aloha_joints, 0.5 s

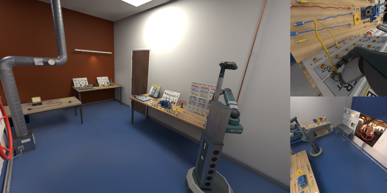R joints -79 52 62 35 -79, 227 712 1062, 64 19 -74, -69 58 -44, 2, tips 19 34 124, 20 59 126, 7 45 63. Torso joints 728. Base. Camera -861 -1255 1711, -3 96 -28, 100 5 5
[-1.382, 0.912, 1.090, 0.603, -1.380, 0.03, 0.019, 0.034, 0.124, 0.020, 0.059, 0.126, 0.007, 0.045, 0.063, 0.728, 0.000, 0.000, 0.000]

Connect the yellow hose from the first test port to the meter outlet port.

[-1.376, 0.923, 1.065, 0.617, -1.385, 0.00, 0.022, 0.063, 0.111, 0.022, 0.029, 0.110, 0.007, 0.045, 0.063, 0.728, 0.000, 0.000, 0.000]
